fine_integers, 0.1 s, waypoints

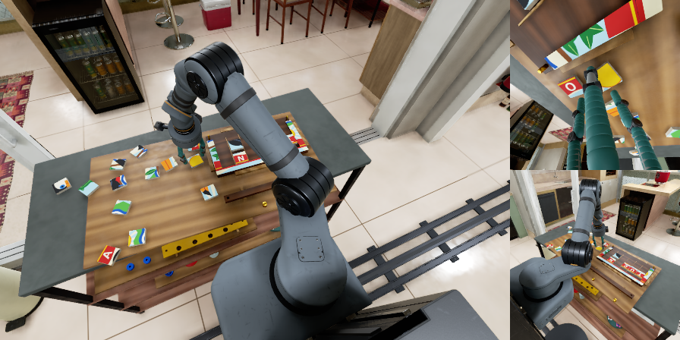R 632 140 44, 26 4 -96, -95 -15 -26, 66. Base. Camera 6 141 766, 52 -22 -82, -39 -92 0
63178,14046,4377,-22273,19017,-2598,6605,0,0,0

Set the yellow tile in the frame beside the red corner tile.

63233,14079,3446,-22253,19023,-2624,5617,-5,6,0
